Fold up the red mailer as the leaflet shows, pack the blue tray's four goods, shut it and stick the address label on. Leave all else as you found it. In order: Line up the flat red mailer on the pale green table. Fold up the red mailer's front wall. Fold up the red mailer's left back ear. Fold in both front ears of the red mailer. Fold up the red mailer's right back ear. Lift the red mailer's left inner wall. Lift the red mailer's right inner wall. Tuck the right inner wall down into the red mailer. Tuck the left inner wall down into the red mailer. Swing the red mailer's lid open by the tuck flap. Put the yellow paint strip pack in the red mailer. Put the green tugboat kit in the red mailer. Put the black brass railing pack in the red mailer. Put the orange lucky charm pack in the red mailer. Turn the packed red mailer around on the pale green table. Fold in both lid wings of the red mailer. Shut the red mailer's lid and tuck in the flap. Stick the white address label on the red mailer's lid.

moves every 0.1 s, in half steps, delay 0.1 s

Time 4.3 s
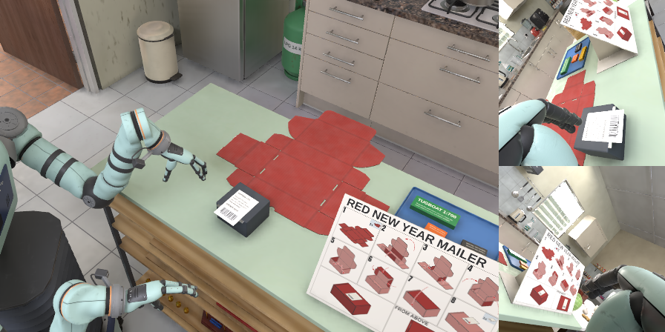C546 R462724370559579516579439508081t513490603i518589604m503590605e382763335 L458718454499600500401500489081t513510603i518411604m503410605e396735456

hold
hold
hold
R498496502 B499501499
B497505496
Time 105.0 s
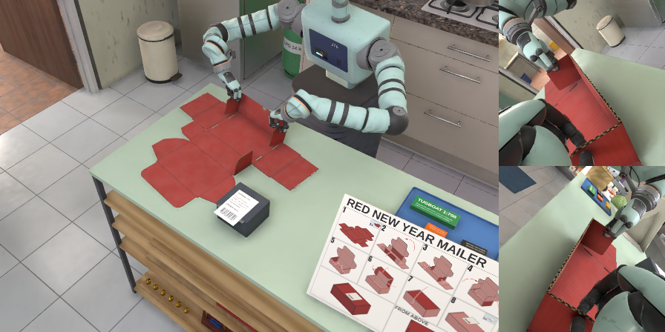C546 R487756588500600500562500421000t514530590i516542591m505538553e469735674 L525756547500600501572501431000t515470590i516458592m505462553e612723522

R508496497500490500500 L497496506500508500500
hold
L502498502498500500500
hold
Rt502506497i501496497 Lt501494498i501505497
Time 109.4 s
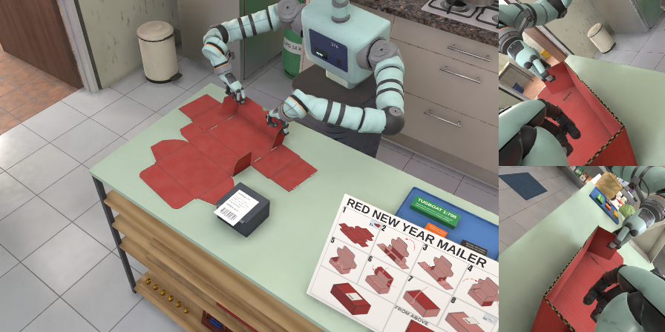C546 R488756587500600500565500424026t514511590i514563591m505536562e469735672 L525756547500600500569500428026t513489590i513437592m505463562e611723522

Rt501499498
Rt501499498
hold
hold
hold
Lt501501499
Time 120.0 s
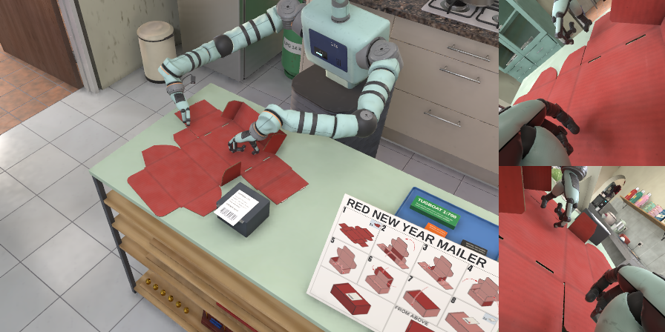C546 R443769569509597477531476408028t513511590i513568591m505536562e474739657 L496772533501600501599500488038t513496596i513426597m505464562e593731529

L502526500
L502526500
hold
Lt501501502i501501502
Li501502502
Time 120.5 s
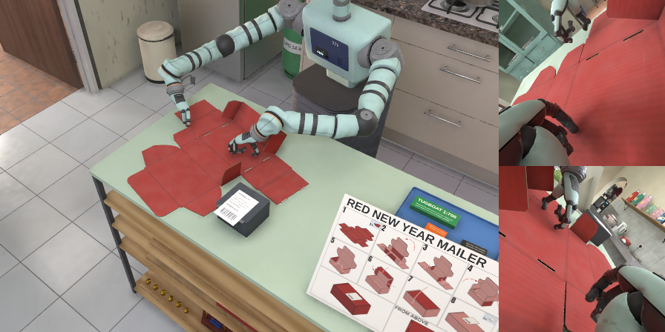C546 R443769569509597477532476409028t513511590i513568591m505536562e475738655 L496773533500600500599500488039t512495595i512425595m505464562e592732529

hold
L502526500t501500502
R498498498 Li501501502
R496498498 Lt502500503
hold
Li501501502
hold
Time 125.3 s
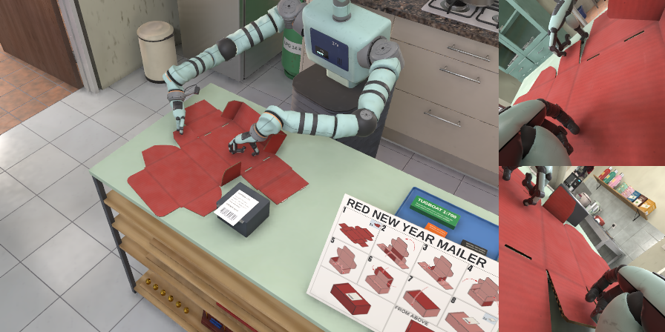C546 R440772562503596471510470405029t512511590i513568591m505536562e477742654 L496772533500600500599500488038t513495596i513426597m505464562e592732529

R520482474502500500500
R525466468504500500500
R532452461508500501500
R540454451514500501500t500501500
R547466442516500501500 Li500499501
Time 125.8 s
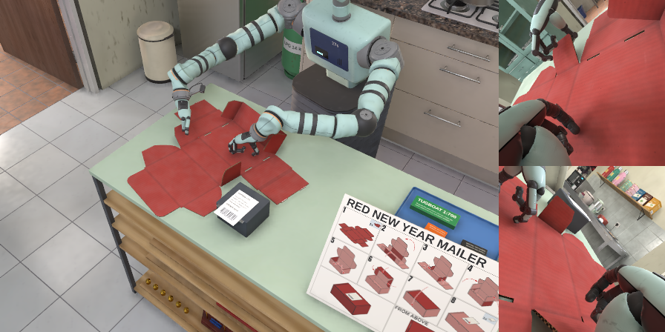C546 R447764553503597475510475404029t513510591i513568591m505536562e478738649 L496772533500600500599500488039t513496596i513426597m505464562e592732529

R550488438514500501500t500501500
R550514440510500501500
R543532448
R532546459 Li501499500
R520538474t501502499 Lt503498501
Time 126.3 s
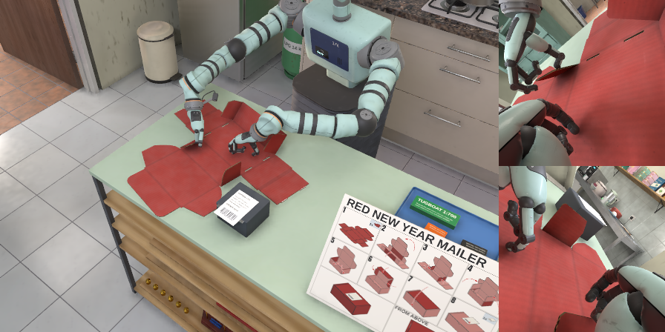C546 R460766539502599484510484402029t512511591i513568591m505537562e486730633 L496772533500600500599500488038t512496596i512426597m505464562e592732529

R509522487t501501499
R502502498
R495484508t501500500
R484464517
R478442526t500499500 Li500500502
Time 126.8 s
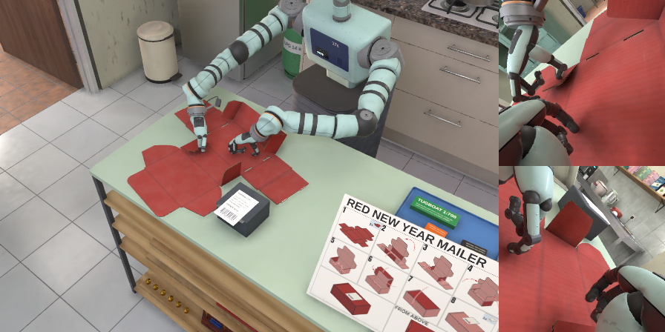C546 R460766537502599484510484402027t514512590i513568591m505537562e488730631 L496773533500600500599500488038t513495595i513425596m505464562e592732529

R475434528
R480442522e478474518
R489462513e485478511 Li500500502
R495486506e496490502 Lt503497502
Re502498496
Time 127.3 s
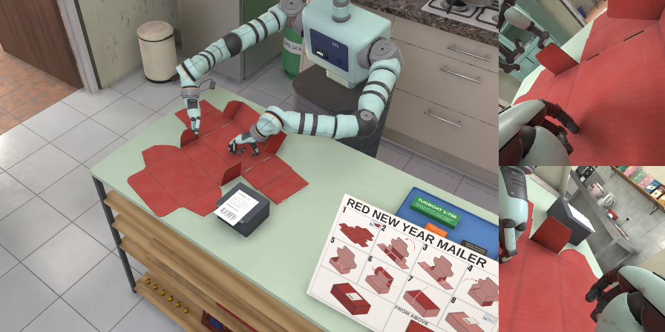C546 R456754542502599484510484402028t514512590i513568591m505537562e482726636 L496772533499600500599501488039t513495595i513425596m505464562e592732529

hold
hold
R498500500
hold
R500498502t499497501i500503502 L502526500t501495499i500503498
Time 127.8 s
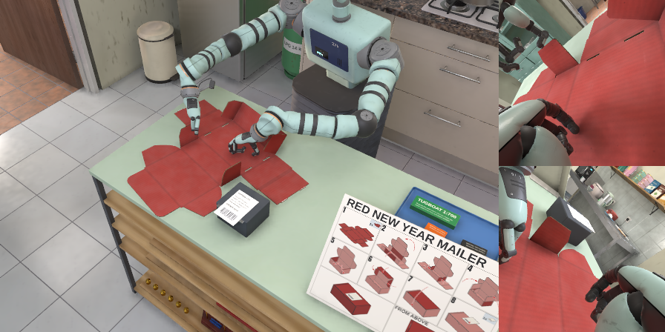C546 R456754542502599484510484402028t514512590i513568591m505537562e483725636 L496772533499600500599501488038t513496595i513426597m505464562e592732529

R504492504t501493505i500506506 L502514500t500494496i500505495
R511482513502496500500t500494504 L502494500i500506495
R525470530506492501500t499496504 L500458502t500496497i500505497
R544460548508488501500 L502420504t500498499i500502500
R557460561510484501500 L505404507t500493499i501506499m500500498
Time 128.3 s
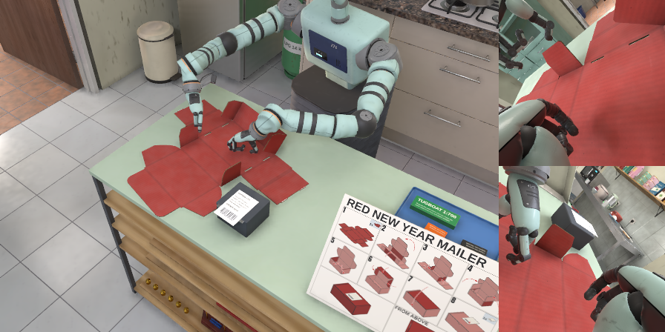C546 R461748548502599488515488402038t513505596i513574597m505537562e478726643 L496765533500600500599500488030t513490591i513432592m505464562e592727528

R557466563510482501500 L510406503500502500500t500499500i500501500m500500501e494450497
R544478550510486501500 L521426492502508502500m500500501e511462493
R529486531508490499500 L534446483502514504500t500503499
R517492514 L551466472503522506500
L567482468503528508500
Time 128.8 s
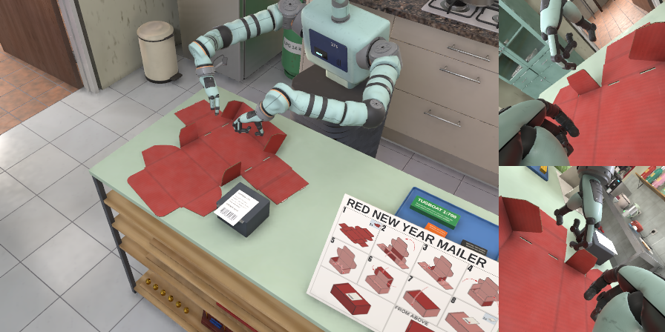C546 R471742559501600494526494404038t512505596i513574597m505537562e474725651 L502747531498600501598503480028t513488591i513433592m505464563e596719525

L575488467503532508500
R502498504 L575490467505532509500
L571492468505530507500
L565492470503528506500
L548494478502522504500
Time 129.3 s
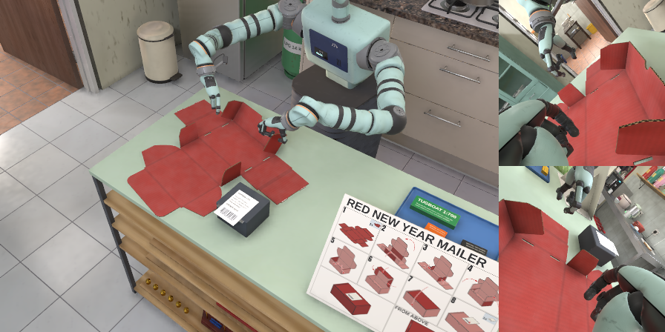C546 R471742559502600495526494404038t512505596i513574597m505537562e473725651 L522743520489599506587512452028t513489590i513433592m505464563e614722521

L531496487502514502500
L517498493
L506500501500502500500
hold
hold
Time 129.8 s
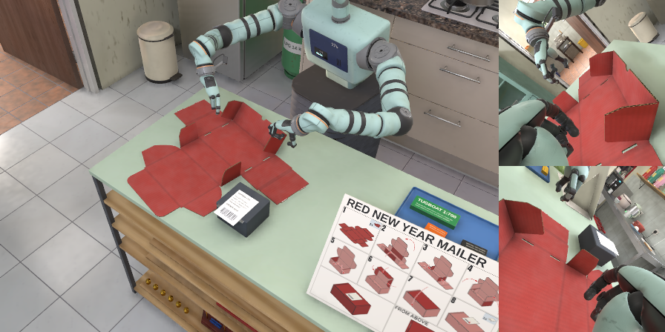C546 R471742559502600495526494404038t512505596i513574597m505537562e473725651 L527743518488599508583514446028t513489590i513433592m505464563e617722521

hold
hold
R502498504 L500498502
R501496506
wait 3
B505506497
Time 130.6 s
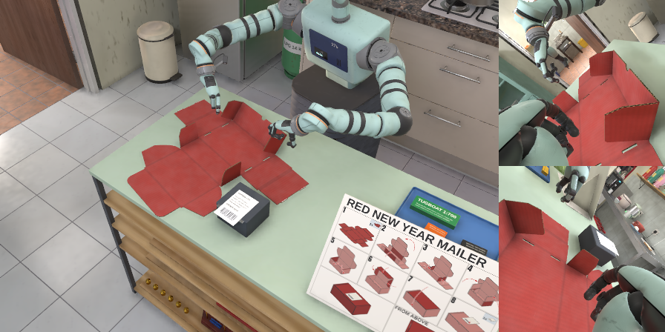C546 R471742560502600495526494404038t512505596i513574597m505537562e473725651 L527743518488599508583514446028t513489590i513433592m505464563e617722521

B513518490
L501502494502500500500 B521528484
B524532482
B521528485
B513517490
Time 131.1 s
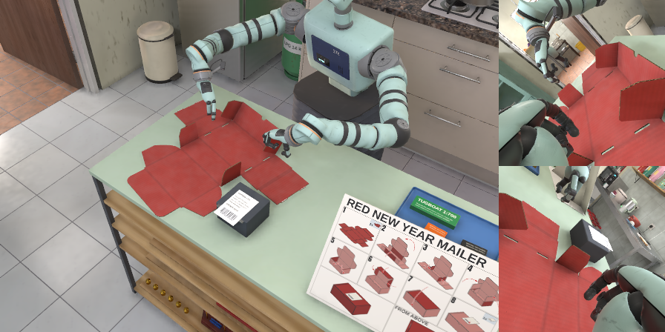C546 R468743550502600495521495402038t512505596i513574597m505537562e475725643 L521744506489599509580514442028t513489590i513433592m505464563e612723508

hold
hold
L501492512
hold
R503502490
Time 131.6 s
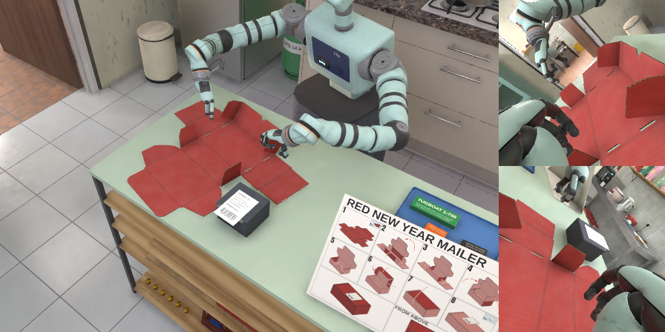C546 R467741550502600494520494402038t512505596i513574597m505537562e474725641 L520743506489599508580514441028t513489590i513433592m505464563e610722502

hold
hold
hold
hold
hold
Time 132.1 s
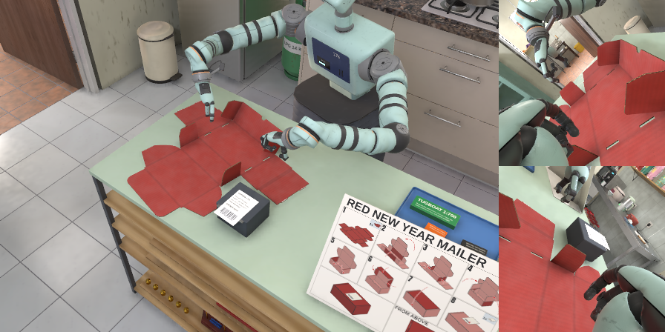C546 R467742549502600495520494402038t512505596i513574597m505537562e475725640 L520743505489599509580514441028t513489590i513433592m505464563e610723502

R508512503 L507510495
R516528505502502500500 L515524487502502502500
R525550508504502500500 L528542474504504504500
R533568511504502502500 L539558465503504506500
R537582511504502502500 L544568460503506508500
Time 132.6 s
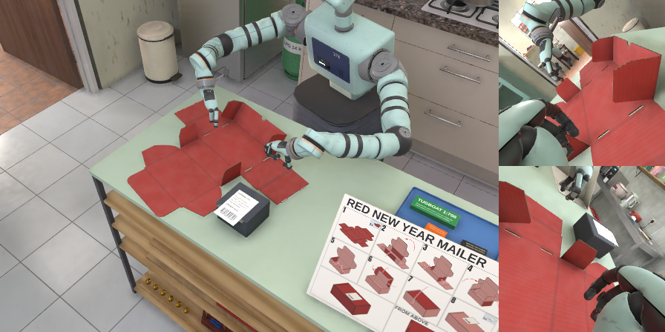C546 R471751550501600497519497402038t512505596i513574597m505537562e475729642 L524751500487599511578517440028t513489590i513433592m505464563e613726502

R535582511504502500500 L544570458505506507500
R529572509504502500500 L537562463506504505500
R519560508 L531548473502504504500
R512546505502500500500 L519528486
R506534505 L508510497
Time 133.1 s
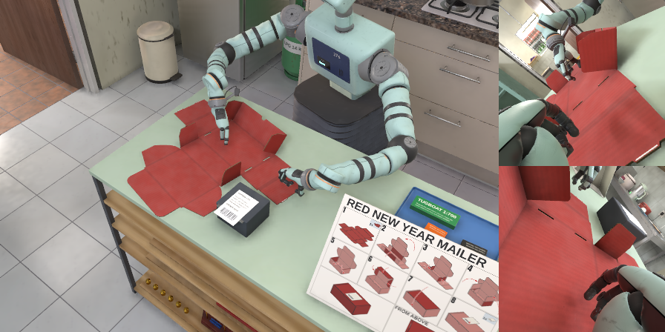C546 R479771552500600500517500402038t512505596i513574597m505537562e477741646 L534768490482597515574524437028t513489590i513433592m505464563e620736504

R502522504 L502500500500500500500
R500526504 L500500502
R498526502t502499501
hold
Rt503499502
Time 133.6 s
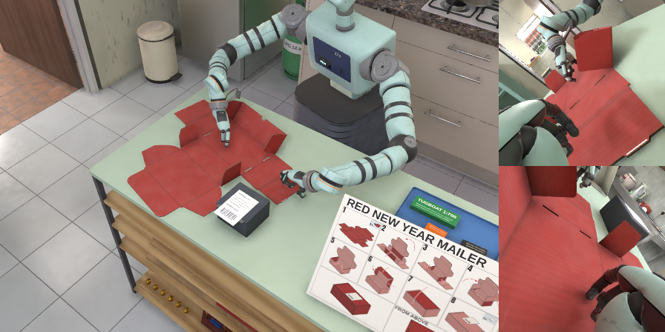C546 R479773552500600500517500401038t511505595i512575596m505537562e477742646 L535769490481597515574524437028t513489590i513433592m505464563e619737504

Rt503499502
Rt504499502
Ri502499502
Rt504499503 L496496498
Ri501499503
Rt504499503i501499503 L496496500
hold
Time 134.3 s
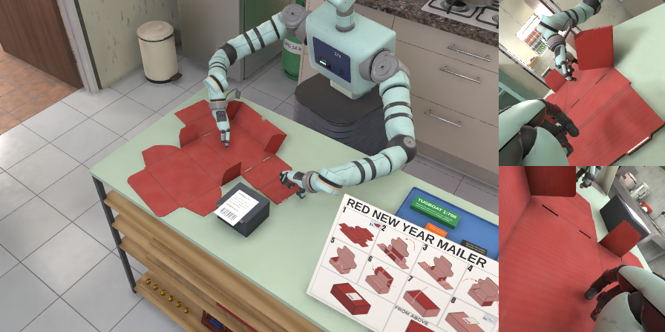C546 R479772552500600500517500401038t512504595i513574596m505537562e477742646 L534769490481597516574524437028t513489590i513433592m505464563e619737504

L498496500
hold
Rt505500502 L498502500
L498510502
Ri501501502 L496516504
Rt505500503 L494522503
L491520507
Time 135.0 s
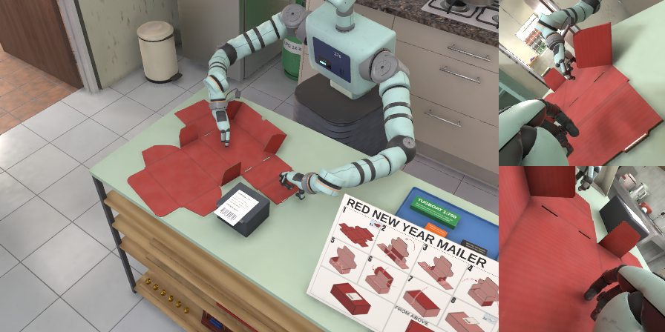C546 R479772552500600499517499402038t512504596i513574597m505537562e477742646 L534771490481597516574524437028t513489590i513433592m505464563e619738504

Rt505501503 L489508513
Rt506500502 L487504515
Rt506500502 L487504511
L491504507
Lt501500500
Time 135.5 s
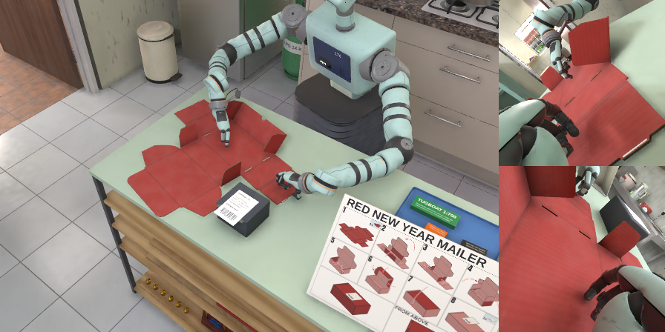C546 R479772552499600500517500402038t512505596i513574597m505537562e477742646 L532773492482597515574524437028t513489590i513433592m505464563e617740505

hold
Ri502501501
Rt507500502
L495502506
Ri501501501 L495500506
Ri501502501 L493492505
Rt507500501 L493480505t502498500
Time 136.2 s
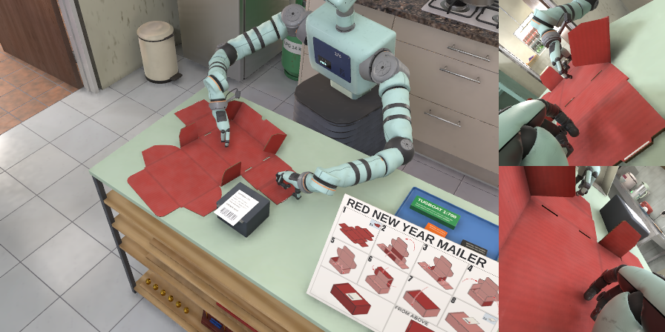C546 R479772552499600500517500402038t512504596i513574597m505537562e477742646 L532773493482597515574523437030t512490591i513433592m505464563e617739505

Rt507501501 L491468509
L489458513
L484452521t501496499
L477452528t501495498
L475454528
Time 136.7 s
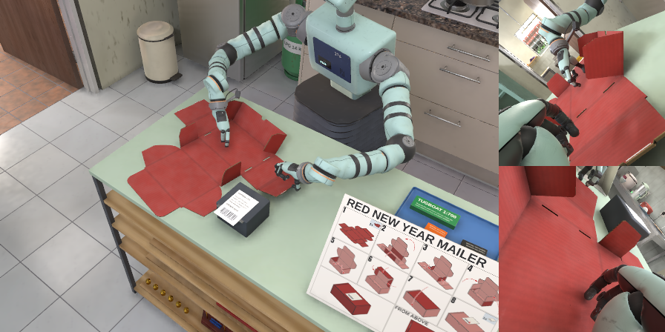C546 R479772552499600500518500402038t513504596i513574596m505537562e477742646 L530763495482597515574524437031t512492592i513433592m505464563e617736504

L480460524
L491478507502500502500t502496499
Ri500502501 L514502481504500504500t501499500
Rt506500502 L527530466t499502501
Ri499501502 L527560468504500504500e512524505
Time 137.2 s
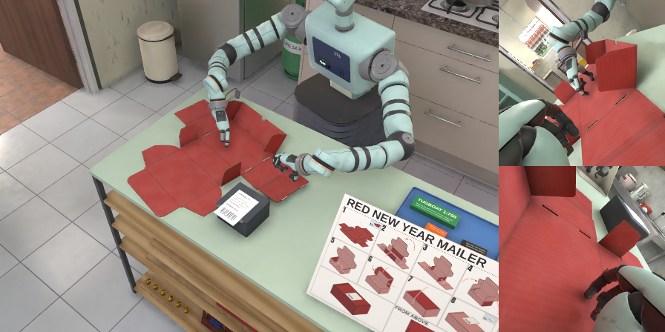C546 R479772552499600500518500402038t513505595i513575596m505537562e477742646 L530759494480597516574526438026t514487590i513433592m505464563e617734503

L518570478504500504500
L511558485502500502500t500501500
Ri500501502 L507538491502500500500
L502516496
hold
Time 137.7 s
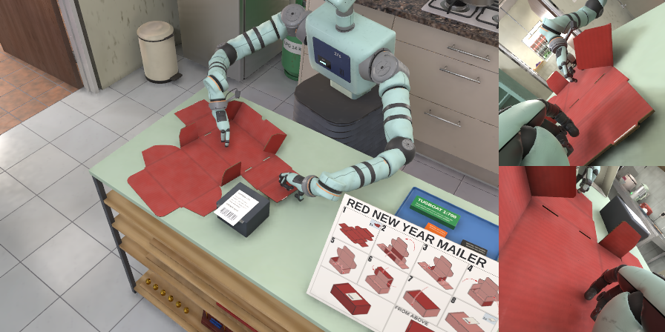C546 R479772552500600499518499402038t512505595i513574597m505537562e477742646 L534772490478596519573530438028t513489591i513433592m505464563e619740505

Rt507501502
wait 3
L498502500
hold
hold
L493500507
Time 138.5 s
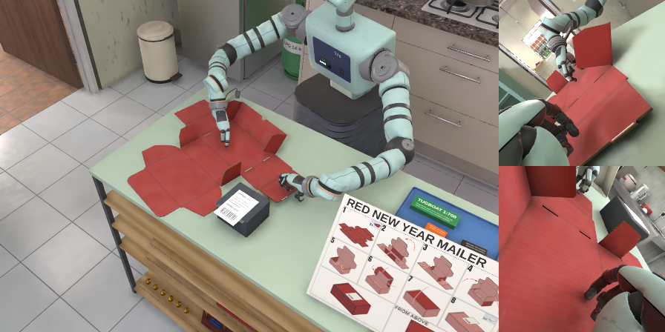C546 R479772552500600499518499402038t512505595i513574597m505537562e477742646 L534772490478596519573529438028t513489591i513433592m505464563e619740505

Rt507502502 L487498515
L482490518
L480480520
L482466520
L482452520
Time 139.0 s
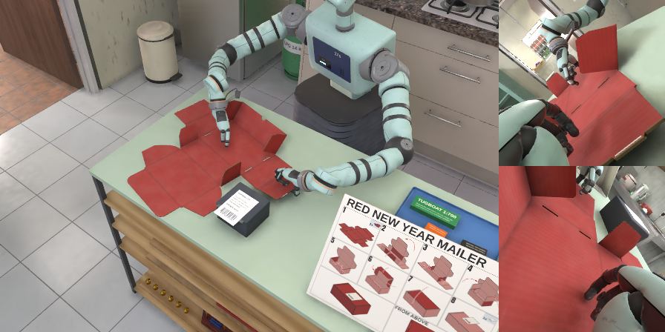C546 R479772552500600499518499402038t512505595i513574597m505537562e477742646 L529768495478596519573529438028t513489591i513433592m505464563e617739505

L478440526498500498500
L471432534494500495500
L462432543495500493500
L458434548495500491500
L453440554495500491500
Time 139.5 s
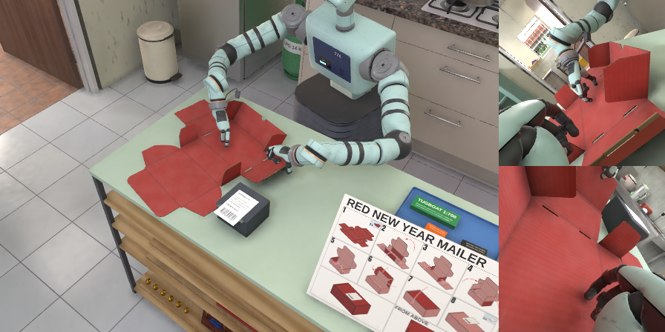C546 R479772552499600499518499402038t512505595i513574597m505537562e477742646 L522752504482597515574524437029t513489591i513433592m505464563e614732503

L451448558495500493500
L446458561496500496500
L444466565498500498500
Rt507503501 L446478563
L449488558
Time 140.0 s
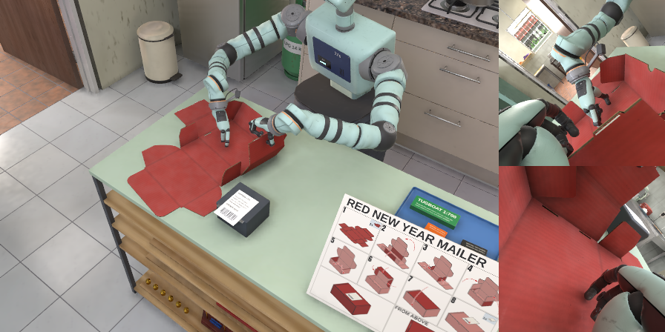C546 R479772552500600499518499402038t513505595i513574597m505537562e477742646 L509740520487599511575517436029t513489591i513433592m505464563e600724504

L460490543t500499500e463488511
L478486524500500500500e479486506
L507470493t500499499
Ri499500502 L529454464t499499499
L532456459
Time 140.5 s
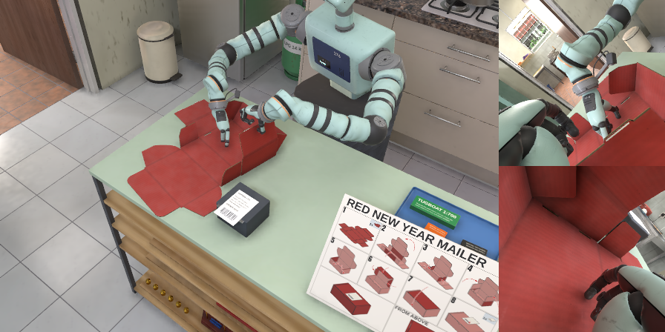C546 R479772552500600499518499402038t513505595i513575597m505537562e477742646 L504734526487599511575517436028t513488590i513433592m505464563e593720506

Rt506502502 L523468468
L512484483t500501500
hold
Ri500500502 L498500498
Lt501501500
R500526502t503504499i500497498 Lt501503501i500497500
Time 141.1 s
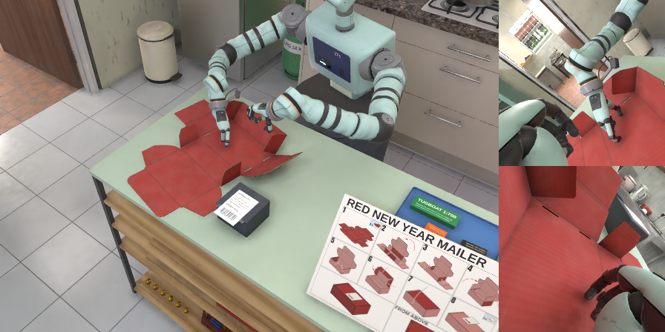C546 R479772552500600499518499402038t513505595i512575597m505537562e477742646 L508729521487598511575517436028t512489590i513433592m505464563e597716505

R500512502t501505496i500495495 L498504500498496498500t501507505i500493505
R500494502t500505496i500494495 L498508500498490498500t500506505
R500454502t500504497i501494497 L498512498496482496500
R504416504t500503500i501496499 L500516502495474491500
R503404508t500507499i501492498m500500497 L499520506495470490500
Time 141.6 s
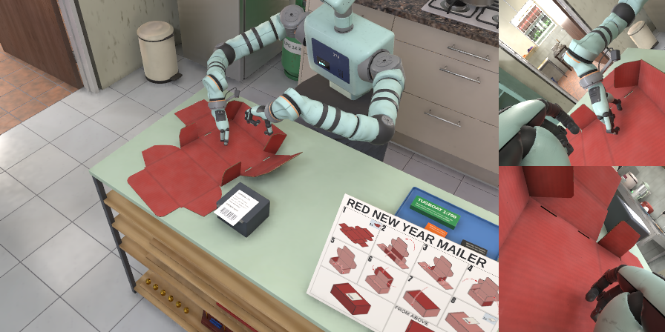C546 R478769552500600500517500402030t513510591i513569592m505537562e476740646 L507731519488599509580514442038t513495595i513426596m505464563e598716504

R495410514498498500500t500500499i500499500m500500501 L493528507493472491500
R479434528496492498500i500502500m500500501 L482542517495478491500
R462458547494488497500 L471554528497484494500
R448478566492484497500 L462564539496492496500
R443490579490480495500 L458570548498496496500
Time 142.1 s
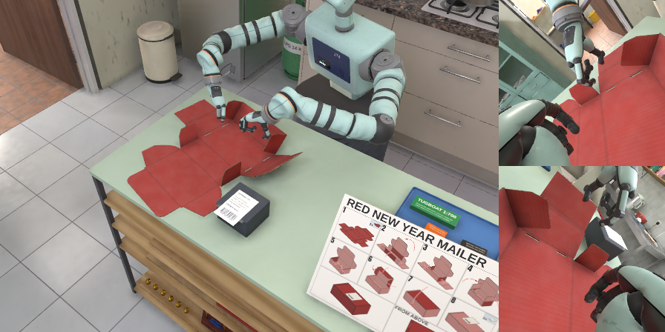C546 R475749558501600497522497403028t513511590i513567591m505537562e472730650 L504741523496600502592505462038t513495596i513426597m505464563e597717505

R440496583490478495500 L457572552498496498500
R439500581490478497500 L457572550498498498500
R443512575490482497500 L460572549498498498500
R448528570492484495500 L464568543498498498500
R452548566492488495500 L475558534
